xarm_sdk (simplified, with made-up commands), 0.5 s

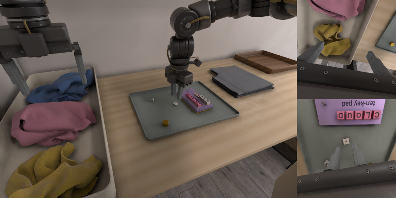R 469 -437 66, -1 -6 -100, -98 18 0, 28. L 549 -36 252, 0 0 -100, -36 -93 0, 110. Camera 192 21 423, 56 -58 -59, -71 -70 1
right.set_servo_cartesian([469.1, -437.3, 65.6, -179.9, -3.7, -100.5])
right.set_gripper_position(217)
left.set_servo_cartesian([549.0, -36.1, 252.1, -179.8, 0.2, -21.2])
left.set_gripper_position(850)

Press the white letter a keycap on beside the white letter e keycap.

right.set_servo_cartesian([469.4, -439.0, 58.3, -180.3, -30.1, -100.3])
left.set_servo_cartesian([549.8, -35.1, 251.7, -179.9, 0.2, -21.1])
